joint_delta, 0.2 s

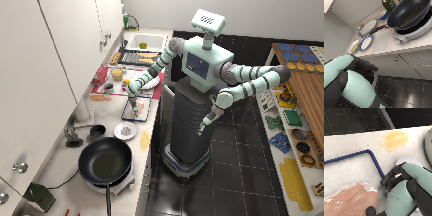R joints 24 25 -17 87 77 -103 -7, 451 -212 35, -13 -23 -96, 47 84 -26, 29, tips 13 11 91, 13 69 91, 5 37 62. L joints -10 123 8 124 100 -47 61, 397 362 332, 0 0 -100, -100 0 0, 81, tips 13 10 103, 18 -89 104, 3 -89 105. Torso joints 431. Base. Camera 1045 720 1198, -48 -51 -71, -75 67 2

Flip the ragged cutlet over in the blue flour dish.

R510510501529524472543499t500500500i500499500m500500500 L501500499501500499501500 B500500500
